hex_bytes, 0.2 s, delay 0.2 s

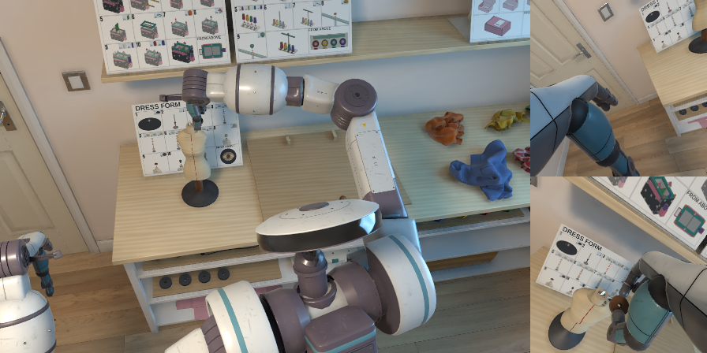R -213 955 1148, 0 100 0, -5 0 100, 14, tips 24 33 134, 26 81 135, 9 55 78. L -580 1044 634, 0 100 0, 38 0 -93, 119, tips 22 14 152, 30 -130 154, 6 -130 154. Base. Camera 2150, 1 73 68, 100 -1 0

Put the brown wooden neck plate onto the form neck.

81380980C800800800FFF800800800800800800800800800800800800800800800000800800800800800800800800800800800800
